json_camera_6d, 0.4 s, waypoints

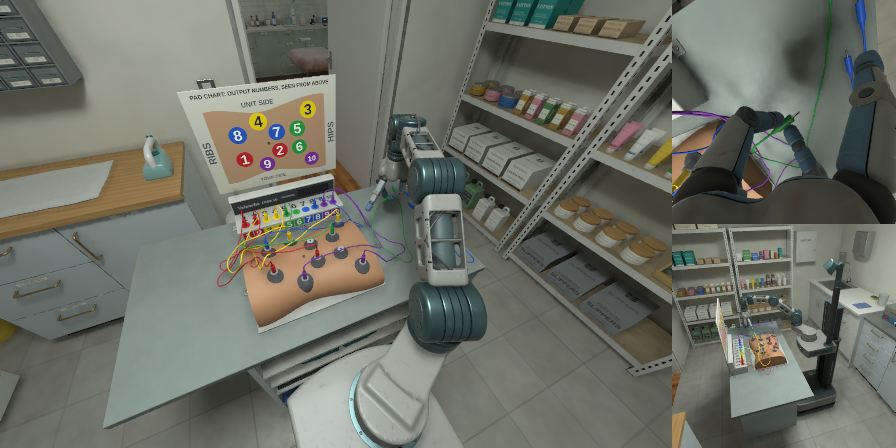R 196 -107 911, -1 70 71, 70 51 -50, 6, tips 0 -13 158, 112 0 148, 0 13 158, -116 0 145. Base. Camera 1567, 0 -70 -71
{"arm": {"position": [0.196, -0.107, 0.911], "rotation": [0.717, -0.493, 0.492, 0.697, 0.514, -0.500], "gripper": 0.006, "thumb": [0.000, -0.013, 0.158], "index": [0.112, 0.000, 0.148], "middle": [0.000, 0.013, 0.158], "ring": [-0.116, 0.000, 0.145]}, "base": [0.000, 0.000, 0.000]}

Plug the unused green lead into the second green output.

{"arm": {"position": [0.273, -0.075, 0.898], "rotation": [0.794, -0.378, 0.476, 0.605, 0.570, -0.557], "gripper": 0.000, "thumb": [0.000, -0.010, 0.157], "index": [0.112, 0.000, 0.148], "middle": [0.000, 0.008, 0.156], "ring": [-0.117, 0.000, 0.145]}, "base": [0.000, 0.000, 0.001]}
